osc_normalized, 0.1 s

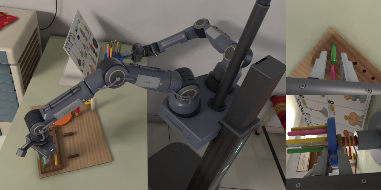R 577 110 110, 19 98 0, 0 0 -100, 14. L 213 784 91, 0 0 -100, 96 28 0, 24. Base. Camera -441 1001 1100, 49 -54 -69, -64 -75 14

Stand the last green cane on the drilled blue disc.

[0.000, 0.000, 0.000, 0.000, 0.000, 0.000, 1.00, 0.000, 0.000, 0.000, 0.000, 0.000, 0.000, 1.00, 0.000, 0.000, 0.000]
